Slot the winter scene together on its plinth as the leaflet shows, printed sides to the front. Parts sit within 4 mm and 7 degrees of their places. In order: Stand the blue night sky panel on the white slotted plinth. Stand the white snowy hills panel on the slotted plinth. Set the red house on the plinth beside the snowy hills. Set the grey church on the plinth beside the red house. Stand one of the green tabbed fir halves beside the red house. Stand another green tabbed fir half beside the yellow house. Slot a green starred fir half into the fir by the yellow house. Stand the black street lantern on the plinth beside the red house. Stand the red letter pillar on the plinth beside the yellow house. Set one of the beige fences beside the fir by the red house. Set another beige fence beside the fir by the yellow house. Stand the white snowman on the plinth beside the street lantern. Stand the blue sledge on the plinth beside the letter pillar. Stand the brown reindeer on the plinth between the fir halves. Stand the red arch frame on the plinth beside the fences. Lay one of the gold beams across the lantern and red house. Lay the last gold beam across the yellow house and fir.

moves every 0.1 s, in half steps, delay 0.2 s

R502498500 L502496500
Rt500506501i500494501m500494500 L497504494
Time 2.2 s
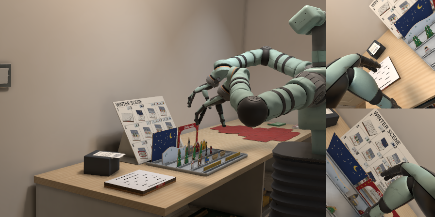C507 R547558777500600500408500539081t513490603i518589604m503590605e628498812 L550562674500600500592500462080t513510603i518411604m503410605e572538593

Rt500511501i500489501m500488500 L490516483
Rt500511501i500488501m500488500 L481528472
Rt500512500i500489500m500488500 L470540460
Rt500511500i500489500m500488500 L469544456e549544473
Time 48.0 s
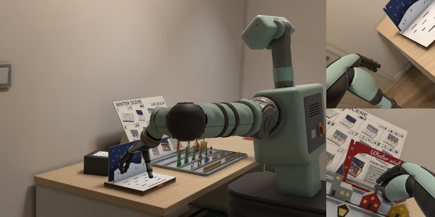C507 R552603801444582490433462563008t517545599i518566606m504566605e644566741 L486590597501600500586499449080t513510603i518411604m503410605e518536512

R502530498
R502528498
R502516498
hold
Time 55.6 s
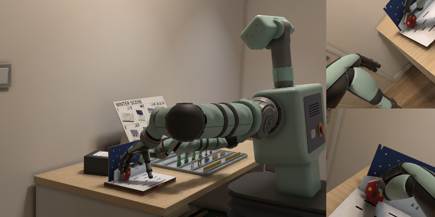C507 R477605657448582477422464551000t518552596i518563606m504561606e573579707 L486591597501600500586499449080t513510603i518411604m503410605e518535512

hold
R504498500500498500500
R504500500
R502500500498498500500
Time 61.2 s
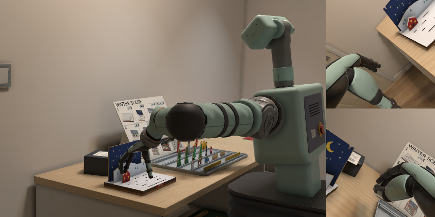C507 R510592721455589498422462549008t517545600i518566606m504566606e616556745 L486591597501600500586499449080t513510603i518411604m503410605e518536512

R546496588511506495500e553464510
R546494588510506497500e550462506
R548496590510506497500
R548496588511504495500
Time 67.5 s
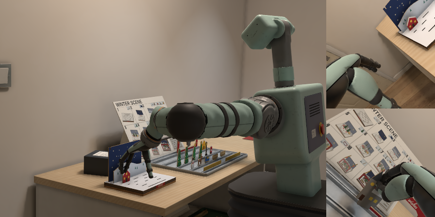C507 R536592774464590523424457549000t519550596i518560607m504561606e640539747 L486590597501600500586499449080t513510603i518411604m503410605e518536512

R456488406500498500500
R456488406
R458488409
R456488408
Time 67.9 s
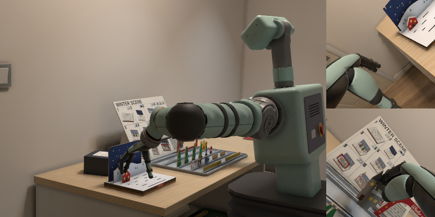C507 R526590754464591523423458548000t519550596i518560607m504561606e630545748 L486591597501600500586499449080t513510603i518411604m503410605e518535512

R456490408e427534490
R456490408e421532485
R456488406e420532481
R458490407e417534472
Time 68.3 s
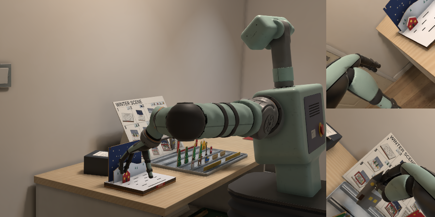C507 R516588733464590523423457548000t519550596i518560607m504561606e615553746 L486590597501600500586499449080t513510603i518411604m503410605e518536512

R458488409e415532466
R458490409e414530460
R458490409e417526452
R456492408e420524445
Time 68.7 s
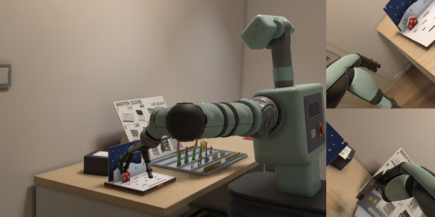C507 R506586713464591523423458548000t519550596i518560607m504561606e596560738 L486591597501600500586499449080t513510603i518411604m503410605e518535512

R458496409e422522439
R460502411e429520436
R458508411e435518432
R460522413500498502500e442518429
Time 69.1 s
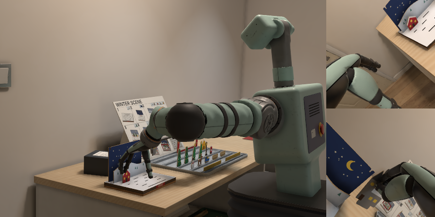C507 R496586693464591523423458548000t519550596i518560607m504561606e579565725 L486591597501600500586499449080t513510603i518411604m503410605e518536512

R463532417e452518430
R469538432e465514438
R478540449e475512451
R487536468e487510468
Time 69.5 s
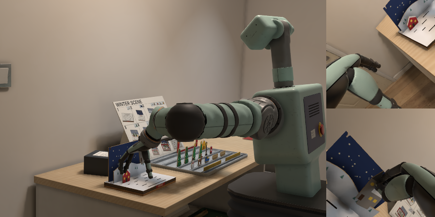C507 R487592674464591523423457548000t519550596i518560607m504561606e568569709 L486591597501600500586499449080t513510603i518411604m503410605e518535512

R496528485e496508485
R500514496
hold
R504496500498500500500
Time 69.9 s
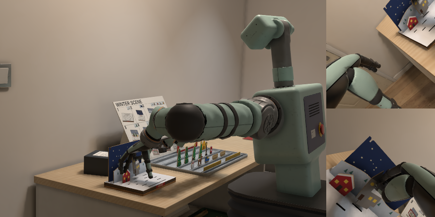C507 R484600667464590523423457547000t519550596i518560607m504561606e566571705 L486591597501600500586499449080t513510603i518411604m503410605e518536512

R504496500
hold
R504498504497504506500
R504498504495508509500
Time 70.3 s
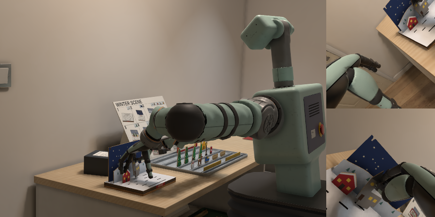C507 R484600667464591522423458548000t519550596i518560607m504561606e566571705 L486591597501600500586499449080t513510603i518411604m503410605e518536512

R504500504495510509500
R504500504495510509500
R504500502495508507500
R506498503495506507500
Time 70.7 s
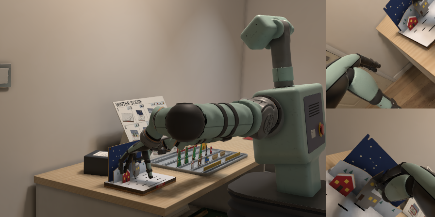C507 R484600668460589521429455554000t519550596i518560607m504561606e567574704 L486591597501600500586499449080t513510603i518411604m503410605e518536512

R506498503495506507500
R504498502495506506500
R502500502497506506500
R504498502497504506500
